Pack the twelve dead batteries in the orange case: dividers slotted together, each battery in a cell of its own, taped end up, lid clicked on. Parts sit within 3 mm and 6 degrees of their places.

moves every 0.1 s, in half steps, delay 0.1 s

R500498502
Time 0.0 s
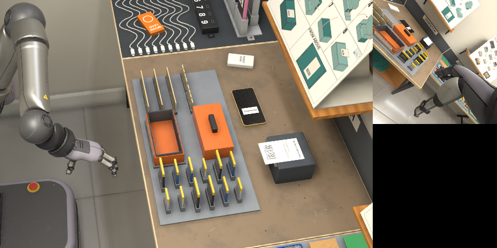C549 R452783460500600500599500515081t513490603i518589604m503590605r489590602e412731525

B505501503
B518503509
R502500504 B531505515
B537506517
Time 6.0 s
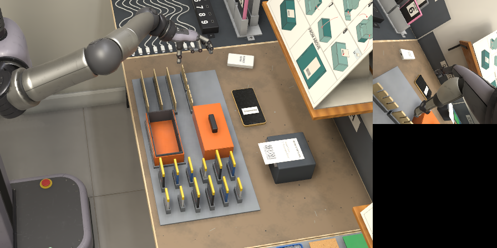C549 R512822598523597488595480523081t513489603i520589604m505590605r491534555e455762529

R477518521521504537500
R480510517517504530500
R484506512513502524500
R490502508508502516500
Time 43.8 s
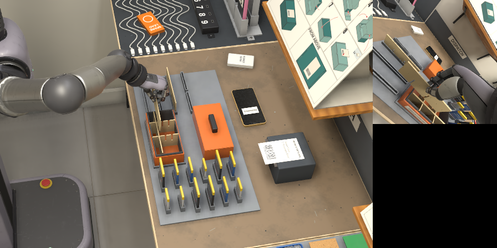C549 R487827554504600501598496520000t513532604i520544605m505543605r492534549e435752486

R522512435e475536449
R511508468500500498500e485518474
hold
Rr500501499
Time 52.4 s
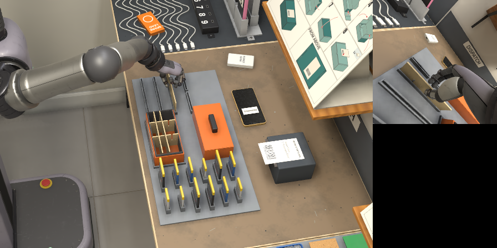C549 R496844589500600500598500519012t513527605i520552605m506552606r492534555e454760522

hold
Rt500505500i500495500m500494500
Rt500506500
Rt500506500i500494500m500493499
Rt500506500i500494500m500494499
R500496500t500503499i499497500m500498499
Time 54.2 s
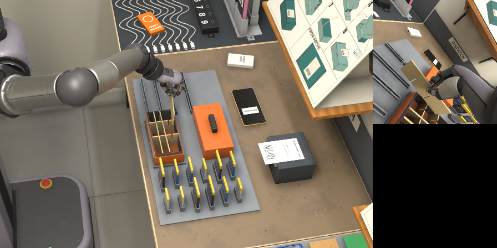C549 R497827560504600501598496519000t513534604i519546605m505544605r492534550e442753492

R497506406
R496510444500500498500
R499510476t500508498r500501499
hold
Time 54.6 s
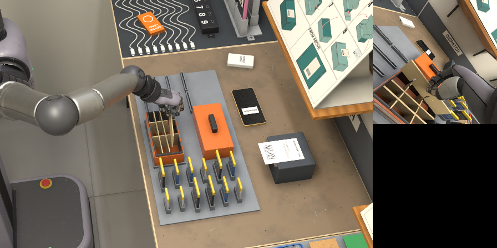C549 R496828542506600501598494520000t513534604i519546605m505544605r492535548e433758477

hold
hold
hold
R498498502t500509497r500499500
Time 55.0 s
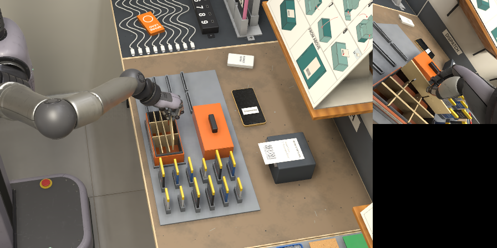C549 R496829541506600501598494519000t513534604i519546605m505545605r492535547e433759476

hold
hold
Rr500499500
hold
Rr500499501
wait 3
R498500502498496498500
R496504502494486496500
R496510504494482494500
R496512502
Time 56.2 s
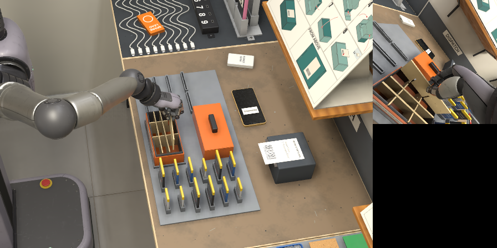C549 R496829541507600500597493524000t513534604i519546605m505545605r492534548e432759476

R498514502
R498514502
R500514502
R500514502
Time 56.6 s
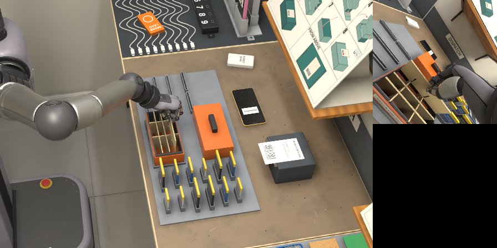C549 R496831541509600499596492528000t513534604i519546605m505545605r492534548e433760476

R500514502
R498514502
R498512502
R498512502
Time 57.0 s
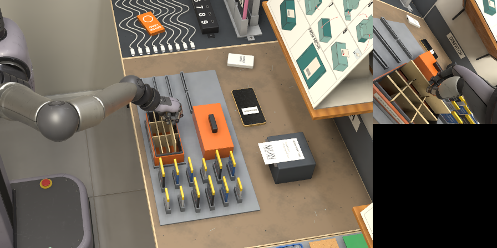C549 R496834541508600499596492528000t513534604i519546605m505545605r492534548e434761476

R498512502
R498514502
R498514502
R500514502
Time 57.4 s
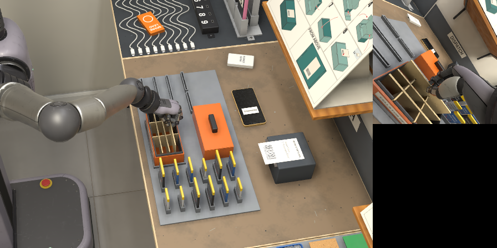C549 R496836541508600499596492528000t513534604i519546605m505545605r492534548e435762477

R500514502
R500514500
R498514500
R498512500e504514496
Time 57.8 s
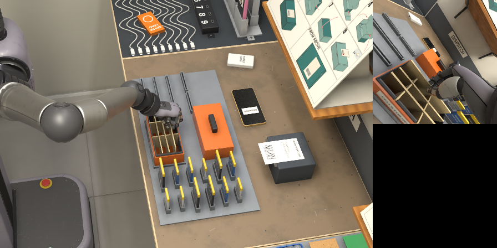C549 R496839541508600499596492528000t513534604i519546605m505545605r492534548e436763477

R498514502
R498514502
R500514502
R500512502
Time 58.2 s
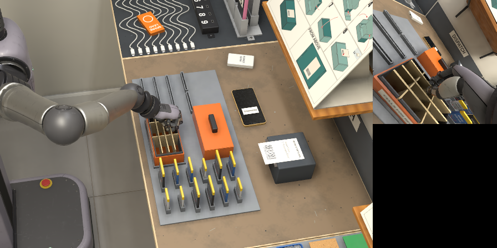C549 R496841541509600499596492528000t513534604i519546605m505545605r492534548e437765477

hold
hold
hold
hold
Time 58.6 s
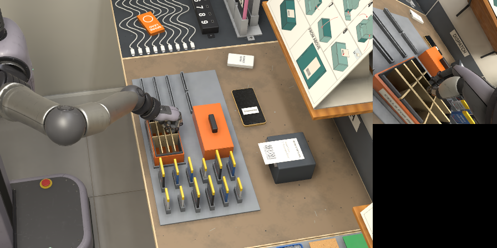C549 R496843541509600499596492528000t513534604i519546605m505544605r492534548e437766477

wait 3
Rt500505498i500498499m500497498r500499500
Rt500501500i500499500m500499500r500499500
R498496502t500499500i500501500m500501500r500501500
R498492502t500498500i500503500m500503500r500501500
R500478502t500497500i500504500m500504500
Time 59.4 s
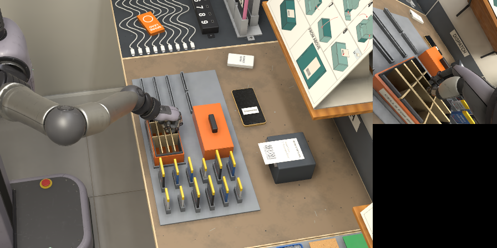C549 R496843541509600499596492528001t513532605i520546606m506545606r492533548e437765477

R500462504t500495500i500505500m500506500r500500501
R496438510i500503500r500499504
R491424522500502504500r500499505
R481432549500508508500r500500505
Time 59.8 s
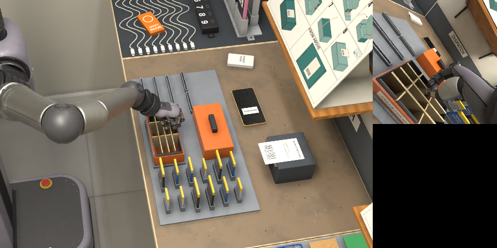C549 R496838542509600499596492528010t512528605i519551605m506551606r492534549e436763477

R474454573500512512500r500500504
R474478579502512512500
R478492567502510512500e527480551
R487498540
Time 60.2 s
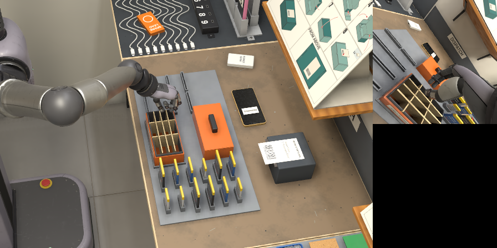C549 R493829551503600499597497523012t513527605i519551605m506552606r492533555e437755484

hold
R496500506
hold
hold
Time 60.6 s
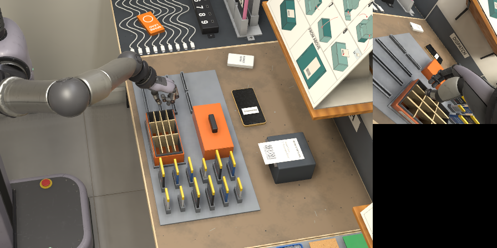C549 R491829556500600500598500520012t513527605i519551605m506552606r492533555e439754488

hold
B500499500
B499493500
B497480500
B495466500
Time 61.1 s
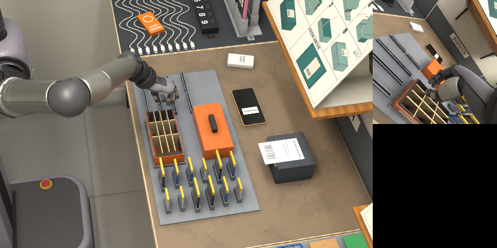C549 R491829555500600500598500520012t513527605i519551605m506552606r492533555e439754487

B493453500
B492443501
B491437501
B491435500
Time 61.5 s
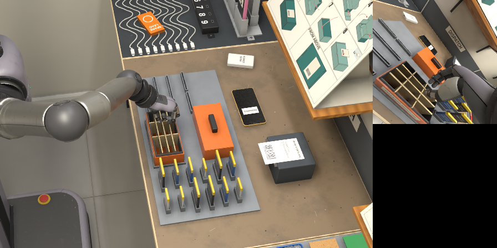C549 R492829535500600500598500520012t513527605i519551605m506552606r492533555e440754470

B491437500
B492443500
B493452501
B494464500
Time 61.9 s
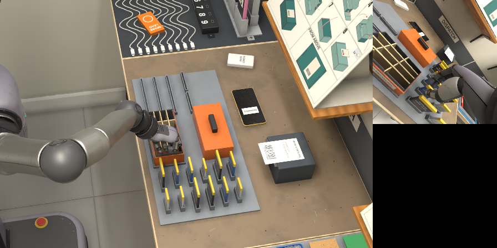C549 R494829509500600500598500520012t513527605i519551605m506552606r492533555e442754444

B496478500
hold
hold
hold
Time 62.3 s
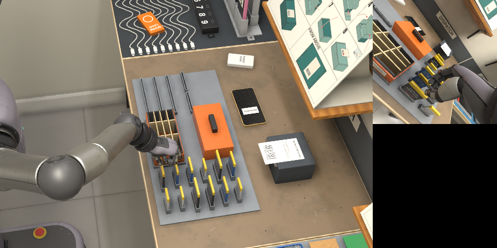C549 R494829502500600500598500520012t513527605i519551605m506552606r492533555e442754434

hold
hold
hold
hold
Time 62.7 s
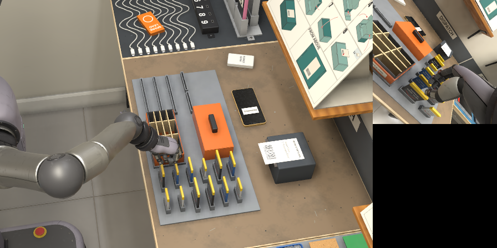C549 R494829501500600500598500520012t513527605i519551605m506552606r492533555e442754433

hold
hold
hold
Re502508496
Re510532482
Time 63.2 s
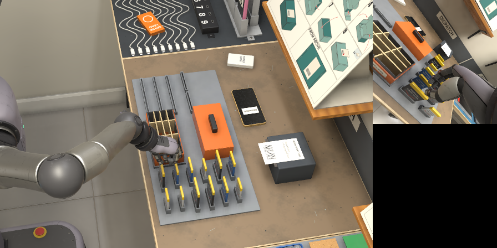C549 R494829502500600500598500520012t513527605i519551605m506552606r492533555e442754433

Re515556470
Re517572464
Re515576468
Re513576472
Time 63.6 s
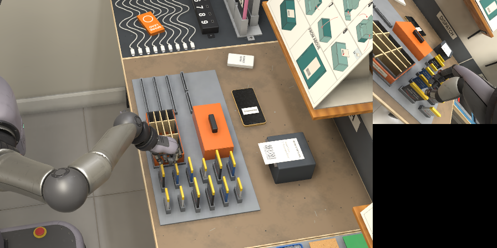C549 R494829502500600500598500520012t513527605i519551605m506552606r492533555e444761430

Re513576478
Re512574482
Re510570486
Re508562492
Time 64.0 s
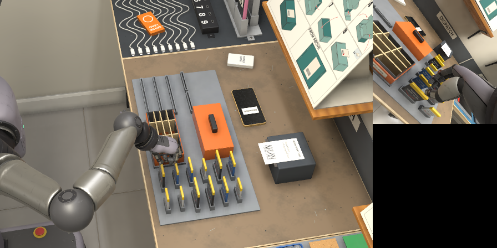C549 R494829502500600500598500520012t513527605i519551605m506552606r492533555e447773426

hold
hold
hold
hold
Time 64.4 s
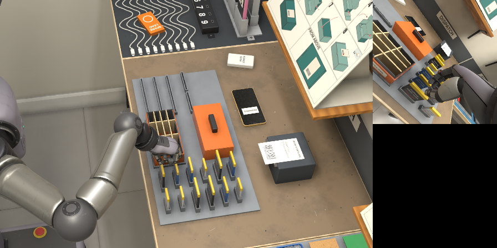C549 R494829502500600500598500520012t513527605i519551605m506552606r492533555e447781424

R494502504
R490508506
R484516506
R484522506
R488526504
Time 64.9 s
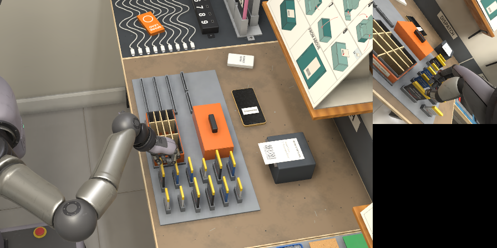C549 R492830502500600500598500520012t513527605i519551605m506552606r492533555e448781424

R494526504
R496522504
R498516502
hold
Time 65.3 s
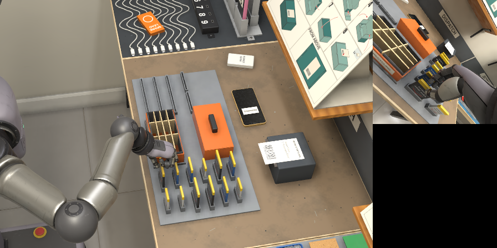C549 R491835503500600500598500520012t513527605i519551605m506552606r492533555e448783425

hold
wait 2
R500500502t500506500i500495500m500494500
hold
Rt500506500i500495500m500494500
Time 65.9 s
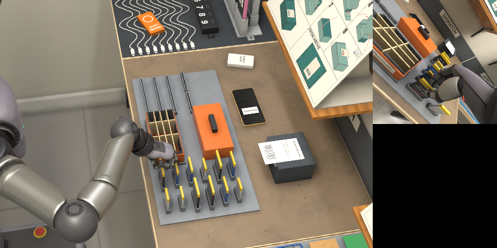C549 R491835502500600500598500520010t513528605i520551605m506551606r492533555e448783425

Rt500505500i500494500m500494499
R498488502t500504498i500498499m500497498
R498466502t501509496i499497498m499496497r500501499e498492500
R498438504t501512495i499497498m499496497r500500497e496484498
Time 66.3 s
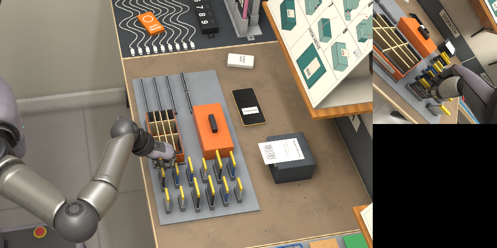C549 R491835503500600500598500520003t512531606i520546606m506546606r492533555e448783425

R496408508e496470500
R493408528500500498500t501510497i499496498r500500498e509464520
R486432562500500496500i499495498m500495498r500500498e529468549
R478464597502502494500e546474577
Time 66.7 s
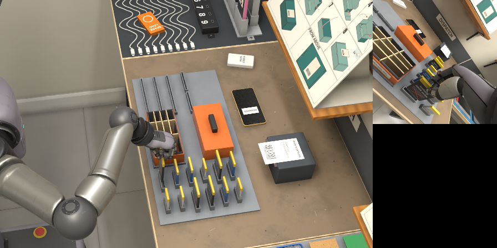C549 R491822505500600500598500520002t513532604i520547605m505546605r492534552e449778427

R475486619502502492500r500500498
R477498611
R482508578502500494500r500500498
R489510544
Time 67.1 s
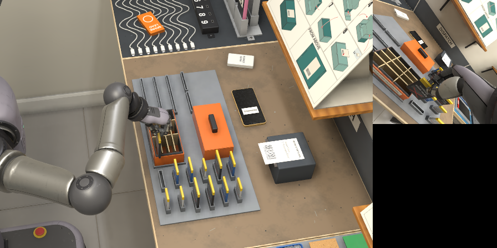C549 R488819522504600501598496519002t513532604i520547605m506547606r492534550e457774442

R494508518
Rr500501498
hold
hold
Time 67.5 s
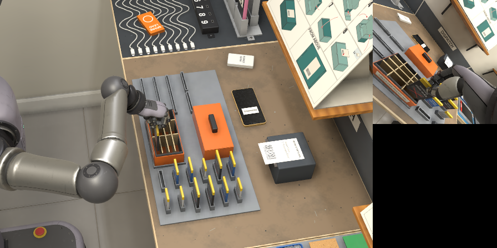C549 R487821526505600501598495520002t513532604i520547605m506547606r492534549e458775444

Rr500499500
hold
hold
Rr500499501
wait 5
R498502502498498498500
R496506502496496496500
R496514502
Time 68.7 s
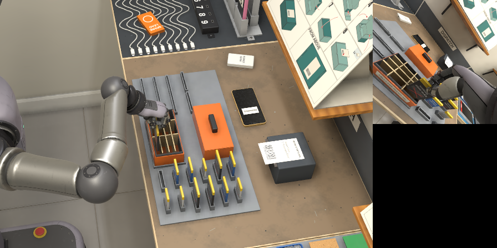C549 R487821526506600501598494520002t513532604i520547605m506547606r492533549e458775444

R498520502
R498530502
R498540502
R498546500
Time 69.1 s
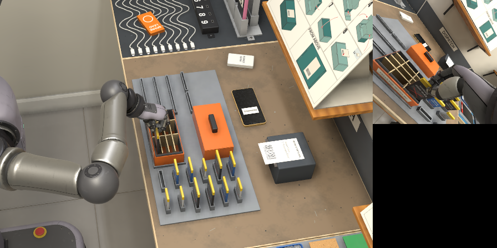C549 R487825526507600500597493521002t513532604i520547605m506547606r492533549e458776445

R498548500
R498540500
R498530502
R498520502e502514498
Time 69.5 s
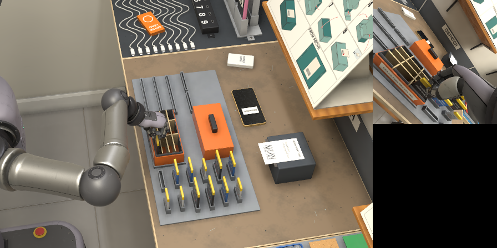C549 R487832526507600500597493521002t513532604i520547605m506547606r492533549e459779445

R498510502e502512500
hold
hold
hold
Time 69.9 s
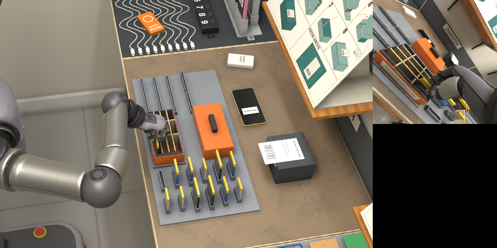C549 R487834526507600500597493521002t513532604i520547605m506547606r492533549e459781445

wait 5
Rt500499500i500502500m500502500r500499501
Rt500499500m501502500
Rt500501500m501502500
Rt500501500i500502500m501502500
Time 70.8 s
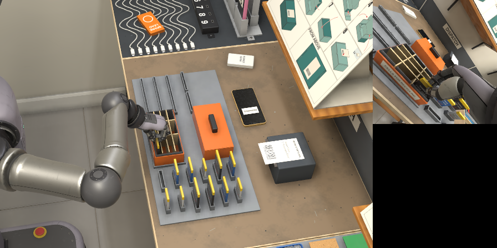C549 R487834526507600500597493521005t513531605i520549605m506549606r492532550e459781445

Ri500502500m500502500
hold
hold
Ri499501500m499501500
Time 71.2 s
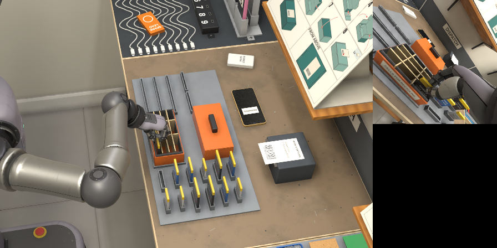C549 R487834526507600500597493521007t513532605i519552605m506551606r492532550e459781445

Ri499501500
Rm499501500
Ri499501500
hold
Rm499501500
hold
R498490502
R498476502
R498470502m499500500
R498476502
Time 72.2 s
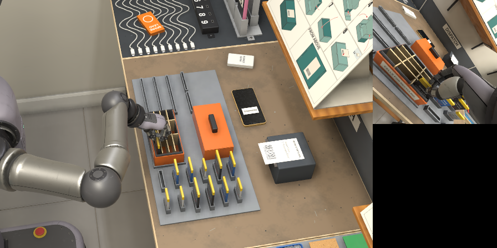C549 R487833526507600500597493521008t513532605i518552605m505552606r492532550e459780445

R506486490
R519494472500500502500
R541498443500500504500
R560500414
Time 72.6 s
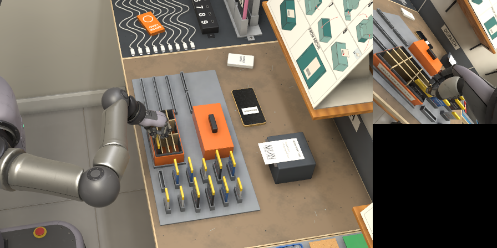C549 R488830523506600500597494521008t513532605i518552605m504552606r492532550e457779441

R575498394500502504500e460518421
R583498384500502506500
R585498382
R585498382500502506500
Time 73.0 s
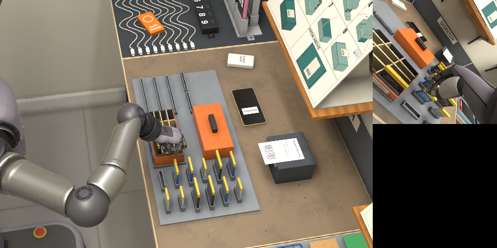C549 R499830509504600500598496521008t513532605i518552605m504552606r492532550e452781431

R577498394
R562500412500502504500
R543500441
R521500469
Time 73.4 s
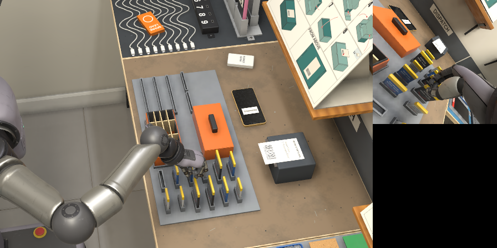C549 R512830490501600500598499520008t513532605i518552605m504552606r492532550e446782423

hold
hold
hold
R500504502t500495500i502499500m502499499r500501504
R500508502
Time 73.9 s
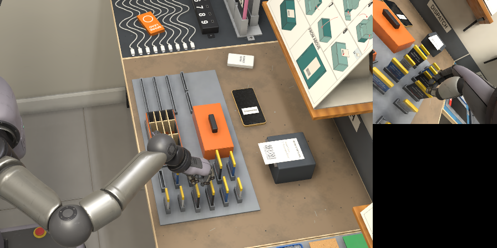C549 R515830486500600500598500520008t513532605i518552605m504552606r492532550e445782422

R498518502r500501504
R498522502r500501503
R498524502r500501502
R498518500
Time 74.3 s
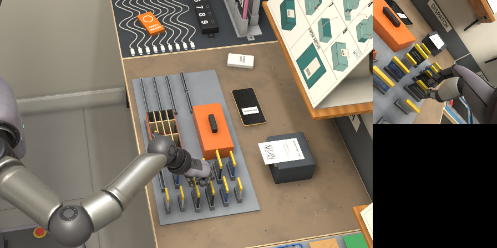C549 R515833486500600500598500520011t512527605i520551605m506551605r492533554e446783422

R498510502
R498504502
hold
hold
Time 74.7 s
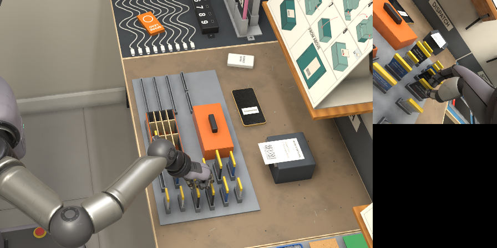C549 R515835486500600500598500520012t512527605i520551605m506551605r492534555e446784422

hold
Rt500506500i500495500m500496500
hold
Rt500506500i500495500m500496500
Rt500506500i500494500m500495500
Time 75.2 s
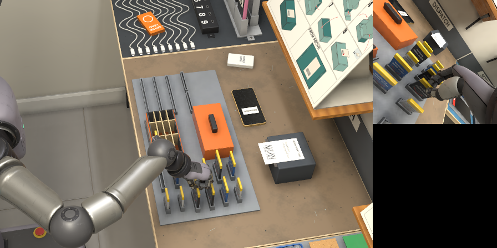C549 R515835486500600500598500520004t512531605i520548606m506548605r492534555e446784422

Rt500501499i500499499m500497500
Rt501506498i499497499m499499499
Rt501511496i498496498m499498498r500500498
Rt501512496
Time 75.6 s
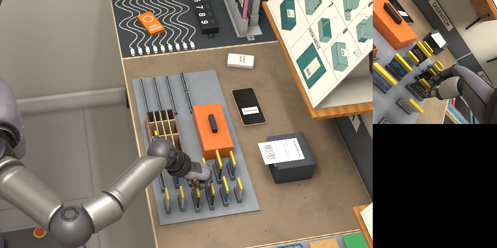C549 R515835486500600500598500520003t512532605i520547606m505547605r492534555e446784422

R498486500i499494498m500496498r500500497
R498466500
R500434502r500500498e498486500
R500400502r500500498e498476502
